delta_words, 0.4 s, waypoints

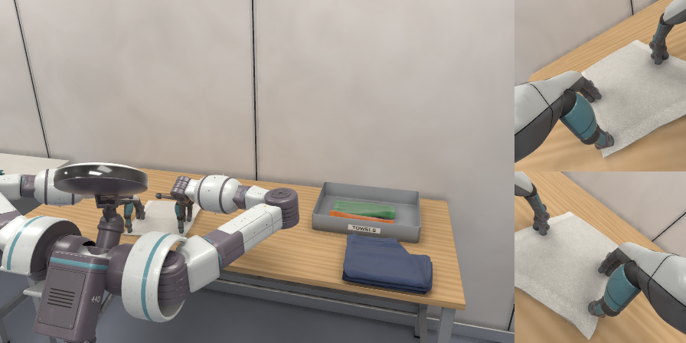R -340 973 1703, -8 100 0, 4 1 100, 76, tips 21 11 153, 30 106 155, 6 109 154. L -557 974 1725, 9 100 -1, -19 1 -98, 93, tips 21 -2 153, 30 -114 155, 6 -118 155. Base. Camera 1799, -1 40 92, 100 2 0

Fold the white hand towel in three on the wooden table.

R up 3 near 2 tipaway 0 open 33t500483500i500516500m500521499 L left 1 up 3 near 2 ccw 1 open 26t500512500i500488500m500484499 B500500500
